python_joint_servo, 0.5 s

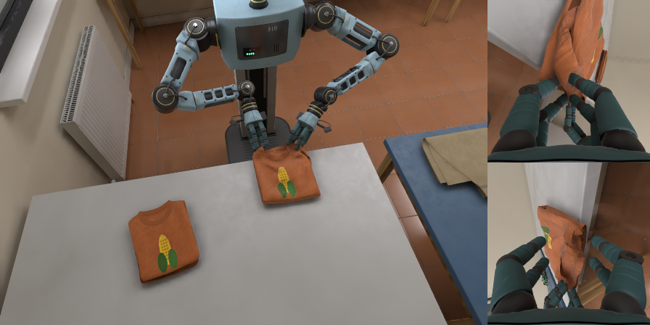R joints 69 39 -110 137 -7 -91 -79, 429 -67 840, 87 11 -47, -47 -5 -88, 64, tips 19 -40 131, 19 40 131, -19 40 131, -19 -40 131. L joints 40 63 -73 130 19 -26 -138, 447 62 833, 59 -66 -47, 32 -35 88, 0, tips 19 5 132, 19 -11 132, -19 -6 133, -19 8 132. Torso joints 613. Base. Camera 1074 -167 1753, -53 2 -84, 15 99 -6
right.servo_j([1.204, 0.677, -1.912, 2.383, -0.115, -1.592, -1.374])
right.gripper.move(0.064)
right.move_thumb(0.019, -0.040, 0.131)
right.move_index(0.019, 0.040, 0.131)
right.move_middle(-0.019, 0.040, 0.131)
right.move_ring(-0.019, -0.040, 0.131)
left.servo_j([0.697, 1.108, -1.269, 2.271, 0.324, -0.459, -2.400])
left.gripper.move(0.000)
left.move_thumb(0.019, 0.005, 0.132)
left.move_index(0.019, -0.011, 0.132)
left.move_middle(-0.019, -0.006, 0.133)
left.move_ring(-0.019, 0.008, 0.132)
torso.move(0.613)
base.move(0.000, 0.000, 0.000)

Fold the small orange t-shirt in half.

right.servo_j([1.169, 0.629, -1.907, 2.389, -0.128, -1.700, -1.353])
left.move_thumb(0.019, -0.024, 0.112)
left.move_index(0.019, 0.032, 0.099)
left.move_middle(-0.019, 0.036, 0.098)
left.move_ring(-0.019, -0.031, 0.100)
